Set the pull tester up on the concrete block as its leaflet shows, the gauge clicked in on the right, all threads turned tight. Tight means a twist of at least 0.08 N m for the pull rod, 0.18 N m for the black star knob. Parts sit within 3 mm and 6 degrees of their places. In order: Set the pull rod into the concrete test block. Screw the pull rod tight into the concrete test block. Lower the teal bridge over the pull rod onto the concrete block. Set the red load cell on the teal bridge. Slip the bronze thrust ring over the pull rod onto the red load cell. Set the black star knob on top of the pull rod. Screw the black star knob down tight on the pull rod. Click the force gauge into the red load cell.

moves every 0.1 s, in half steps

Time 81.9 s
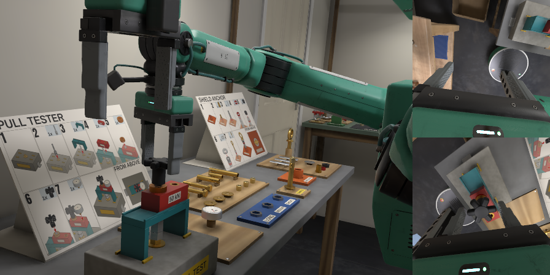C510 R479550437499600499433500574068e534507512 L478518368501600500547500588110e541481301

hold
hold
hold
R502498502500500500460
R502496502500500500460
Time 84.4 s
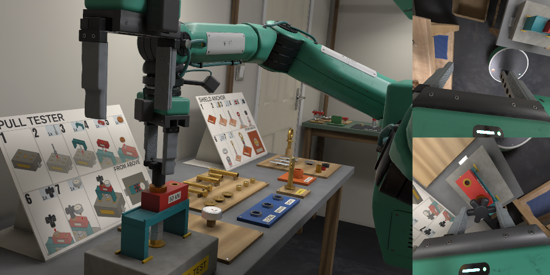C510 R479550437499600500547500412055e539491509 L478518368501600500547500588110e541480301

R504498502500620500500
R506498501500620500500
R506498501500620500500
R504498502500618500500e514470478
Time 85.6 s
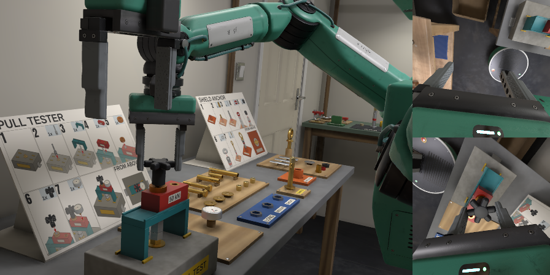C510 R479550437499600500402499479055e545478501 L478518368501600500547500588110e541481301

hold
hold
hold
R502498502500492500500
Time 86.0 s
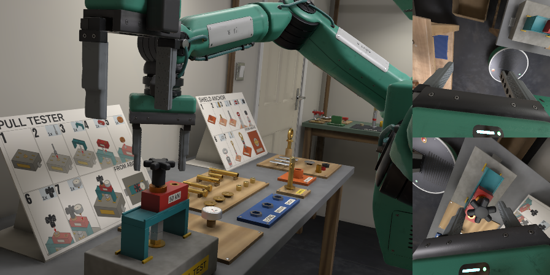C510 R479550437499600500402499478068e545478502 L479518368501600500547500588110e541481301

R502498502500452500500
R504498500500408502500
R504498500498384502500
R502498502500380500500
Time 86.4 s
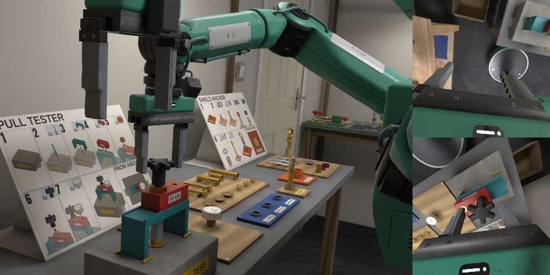C510 R479550437499600500436499423068e543482505 L478518368501600500547500588110e541481301

R502498502500380500500
R504498500500382500500e487528510
R504498502500380500500
R502498502500380500500
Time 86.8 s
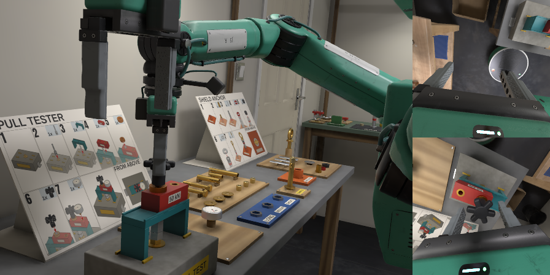C510 R479550437499600500518500402068e540488508 L479518368501600500547500588110e541480301

R502500502500380500500
R502500502500380500500
R504498502500382500500
R504498500498382500500
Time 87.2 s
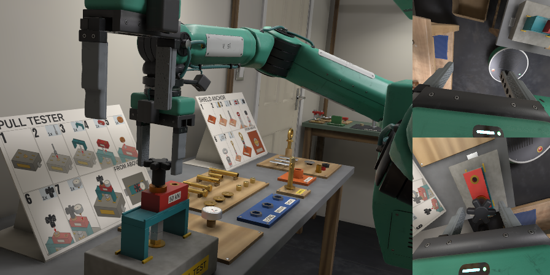C510 R479550437499600500587500451068e538495510 L478518368501600500547500588110e541480301

R504498500498382500500e492522501
R502498502500382502500
R504498502500380502500
R504498502500380500500
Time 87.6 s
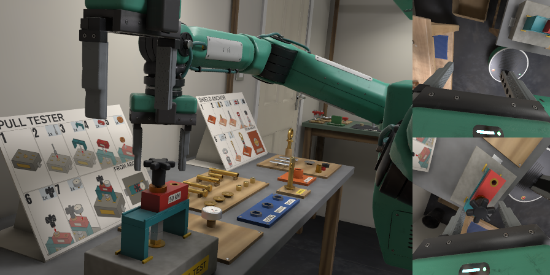C510 R479550437499600499594501534068e537499512 L479518368501600500547500588110e541481301

R502498500500380500500
R502498500500380500500
R504498500500380500500
R504498502502380500500
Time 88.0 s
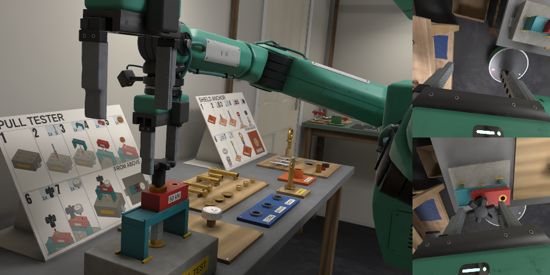C510 R479550437499600499534501594068e535504512 L478518368501600500547500588110e541481301

R504498502500382502500
R504498502500380502500e496510496
R502498502500380500500
R502498502502388500500
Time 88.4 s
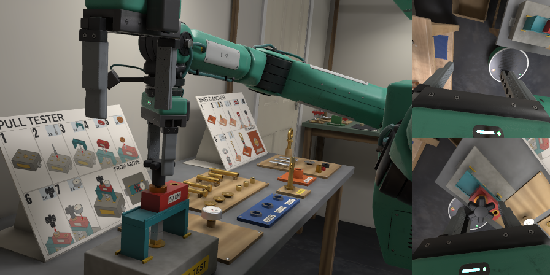C510 R479550437499600499450500587068e535506512 L479517368501600500547500588110e541481301

R502498502500430500500
R504498500500474500500
hold
hold
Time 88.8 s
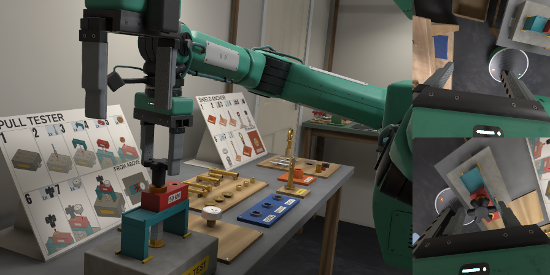C510 R479550437499600500433500574068e534508512 L478518368501600500547500588110e541481301

R502498502500500500460
R502498502500500500460
R504498502500500500460
R504498502500500502490
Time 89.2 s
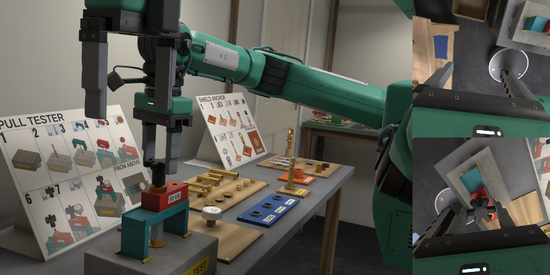C510 R479550437499600500433500574055e534508512 L478518368501600500547500588110e541481301

R504498502500508502490
R504498502500548500490
R504498502500592500500
R504498502500614500500
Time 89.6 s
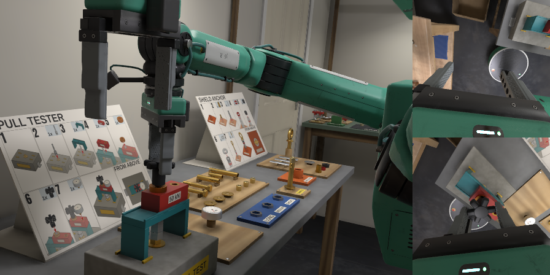C510 R479550437499600499471500596055e534507512 L478518368501600500547500588110e541481301

R504498502500620500500
R504498502500620500500
R502498502500620500500
R502498502500618500500
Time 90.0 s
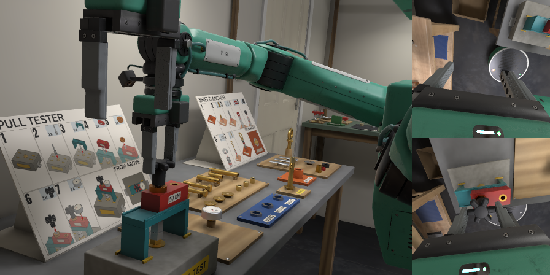C510 R479550437499600499555501583055e535504512 L478518368501600500547500588110e541481301

R504498502500620500500e505478493
R504498502500620500500
R504498502500618500500
R504498502500618500500
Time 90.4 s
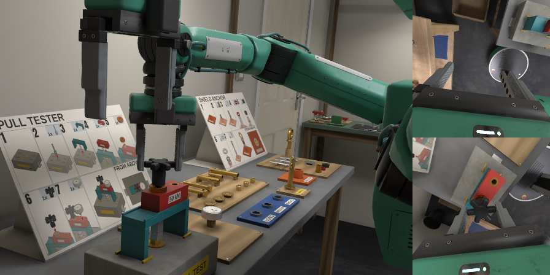C510 R479550437499600500599501511055e536499511 L478518368501600500547500588110e541480301

R504498502500618500500
R504498504500618500500
R504498504500620500500
R504498502500620500500
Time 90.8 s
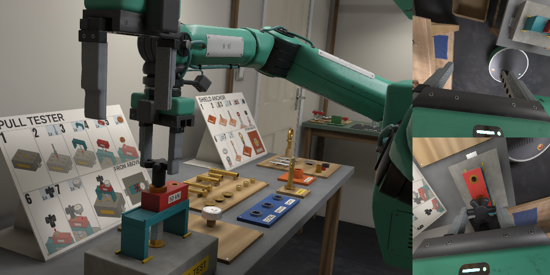C510 R479550437499600500573501431055e538495510 L478518368501600500547500588110e541480301

R504498502500620500500e508472485
R504498502500618500500
R504498502500620500500
R504498502500620500500
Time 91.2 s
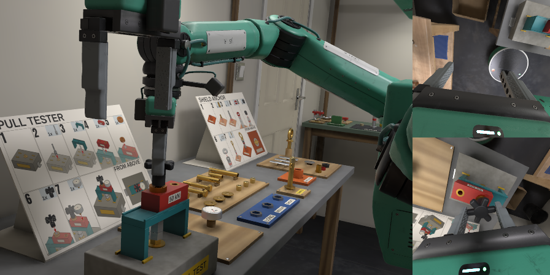C510 R479550437499600500494500400055e540489508 L478518368501600500547500588110e541480301

R506498501500618500500
R506498501500620500500
R506498501500620500500
R504498502500620500500e515470474
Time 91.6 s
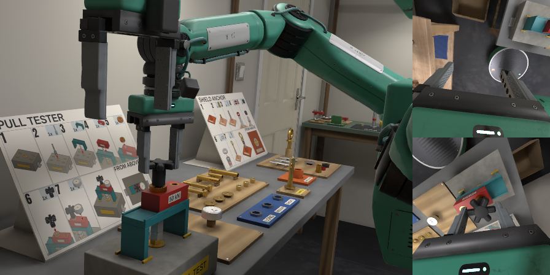C510 R479550437499600500419499441055e542483505 L478518368501600500547500588110e541480301

R504498502500612500500
R504498502500570500500
hold
hold
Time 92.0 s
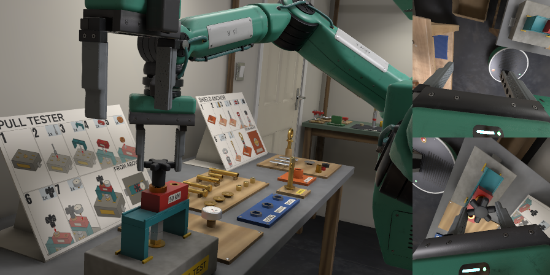C510 R479550437499600500402499479055e545478502 L478518368501600500547500588110e541481301

R504498502500500500500
hold
R504498502500500500513
hold
hold
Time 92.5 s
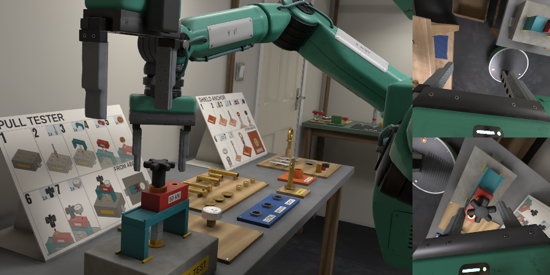C510 R479550437499600500402499479068e545478502 L479518368501600500547500588110e541481301

hold
R502498500500492500500
R502498500500452500500
R504498500500408502500
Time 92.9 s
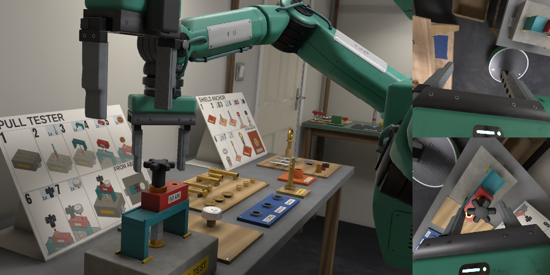C510 R479550437499600500410499457068e544480503 L479518368501600500547500588110e541481301

R504498502500386502500
R504500502500380500500
R502500500500380500500
R502498500500382500500
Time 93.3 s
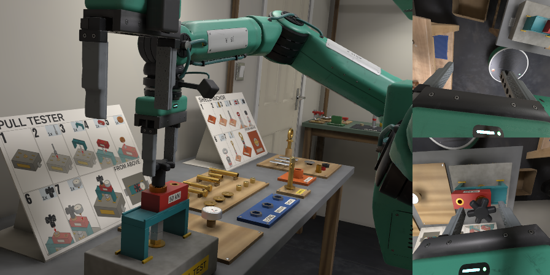C510 R479551437499600500474500403068e541486507 L478518368501600500547500588110e541481301

R504498502500380500500
R504498502500380500500e489526507
R502498502500382500500
R502498500500380500500
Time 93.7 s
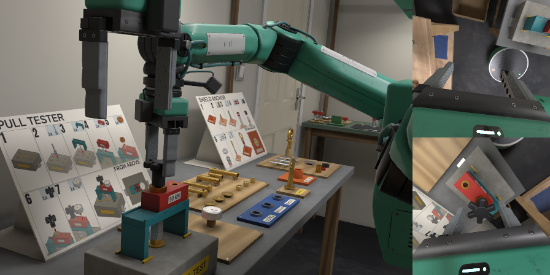C510 R479550437499600500557501418068e539492509 L479518368501600500547500588110e541480301

R502500502500380500500
R504498502500380500500
R504498502500382500500
R504498500500382500500
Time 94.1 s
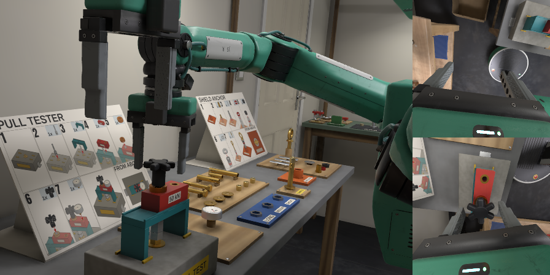C510 R479551437499600500600501492068e537498511 L478518368501600500547500588110e541480301

R504498500500380500500
R502498500500380500500e496516498
R502498502500380500500
R502498502500382500500
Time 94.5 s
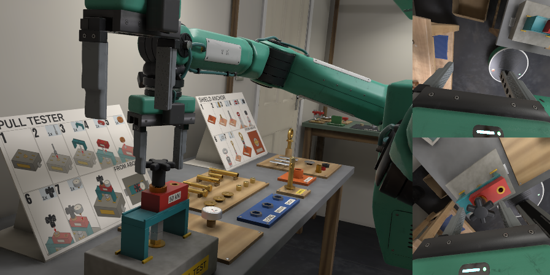C510 R479550437499600500570501571068e536501512 L478518368501600500547500588110e541481301

R504498502500380500500
R504498502500382500500
R504498500500380500500
R504498500500382500500
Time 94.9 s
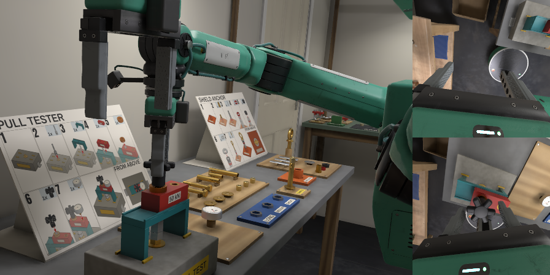C510 R479551437499600500491500600068e535506512 L478518368501600500547500588110e541480301

R504498502500382500500
R502498502500388502500
R502498502500430502500
R504498502500472500500
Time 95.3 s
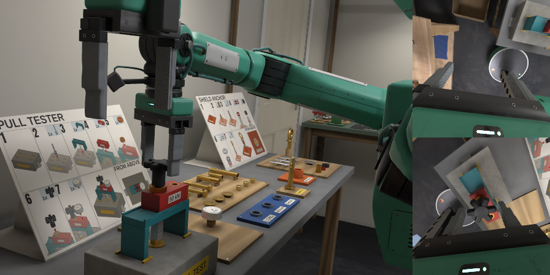C510 R479551437499600499433500574068e534508512 L478518368501600500547500588110e541481301

hold
hold
R502498500500502500483
hold
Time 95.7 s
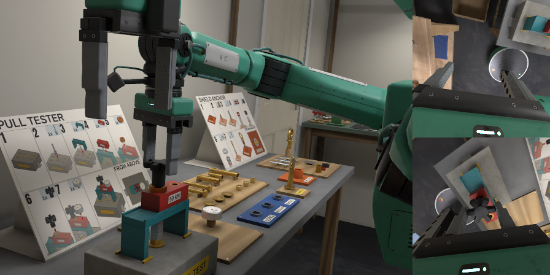C510 R479551437499600499433500574055e534509512 L478518368501600500547500588110e541481301

hold
hold
R504498500500508500500
R504498500500548500500
R504498500500590500500
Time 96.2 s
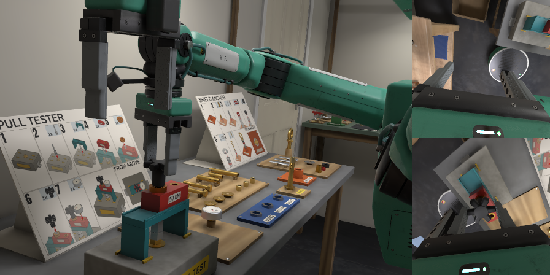C510 R479551437499600499444500583055e534508512 L478518368501600500547500588110e541481301

R504498500500612500500
R504498500500616500500e503482494
R502498502500616500500
R502498502500618500500
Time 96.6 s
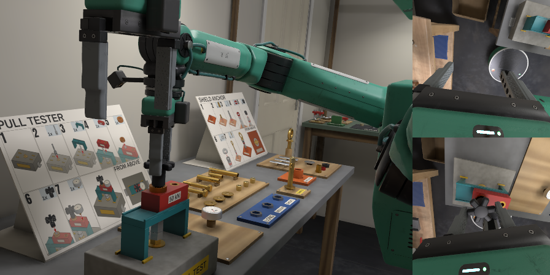C510 R479551437499600500523501597055e535504512 L478518368501600500547500588110e541481301

R502500502500618500500
R502500502500618500500
R502500502500618500500
R504500502500618500500
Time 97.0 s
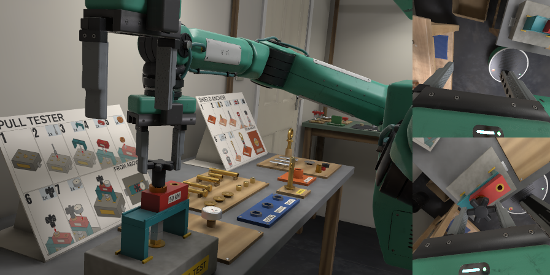C510 R479551437499600500589501546055e536501511 L479518368501600500547500588110e541481301

R504500502500618500500
R504500504500618500500e505476489
R504500504500618500500
R504500504500616500500
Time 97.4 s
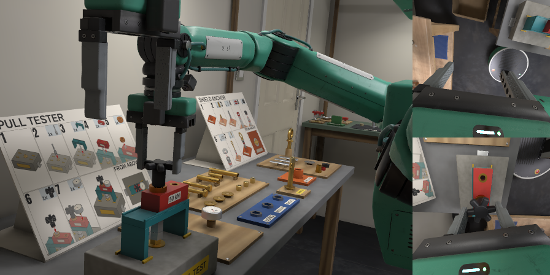C510 R479551436499600500593501463055e537496511 L478518368501600500547500588110e541480301

R504500504500618500500
R506500503500618500500
R506500501500618500500
R506500501500618500500
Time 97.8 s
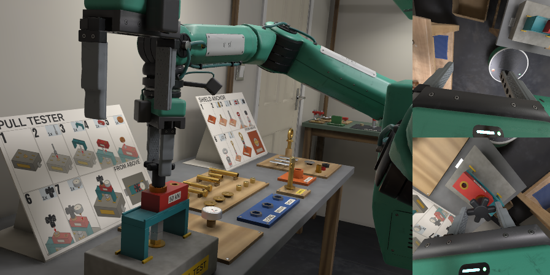C510 R479551437499600499532500405055e539492509 L478518368501600500547500588110e541480301

R506498501500618500500
R506498501500614498500e510472481
R506498501500596498500
R506498501500578500500
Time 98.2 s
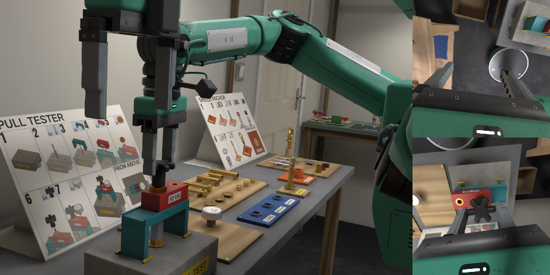C510 R479551437499600499455499411055e541486507 L478518368501600500547500588110e541480301

R506498501500570500500
R506498499500568500500
R506498499500568500500
R506498499500564500500
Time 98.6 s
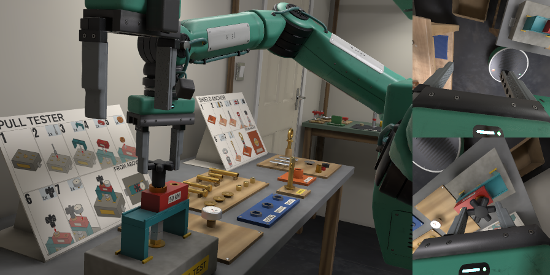C510 R479551437499600500418499443055e543482505 L478518368501600500547500588110e541480301

R506498499500542500500
hold
hold
hold
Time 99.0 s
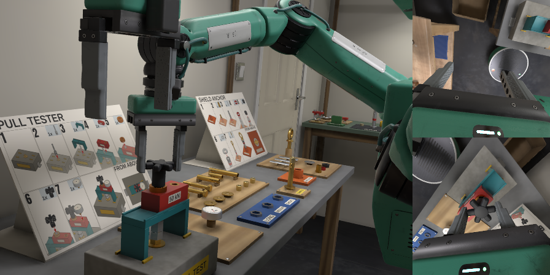C510 R479551437499600500409499458055e544481504 L478518368501600500547500588110e541481301

R506498499500502500518
hold
hold
R502498502
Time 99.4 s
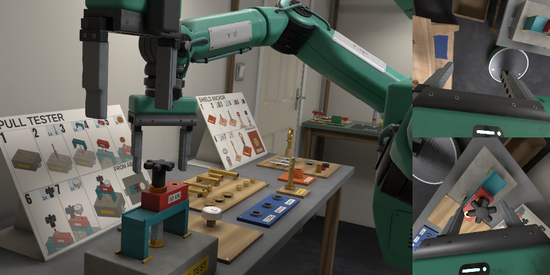C510 R480551436499600500409499459073e544480504 L479517368501600500547500588110e541481301

R500486502
R502464502
R507438511500490500500
R516420530500470500500
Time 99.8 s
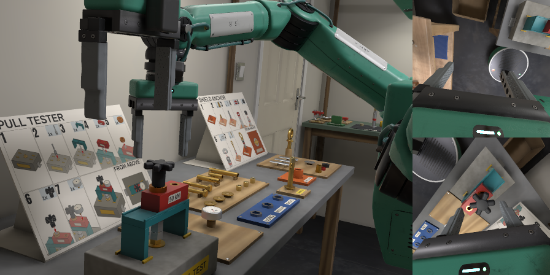C510 R480542438499600500411499454073e545478504 L478518368501600500547500588110e541480301

R527436561500444500497
R537482590500416500500
R543526608500400498500
R543552606500400498500
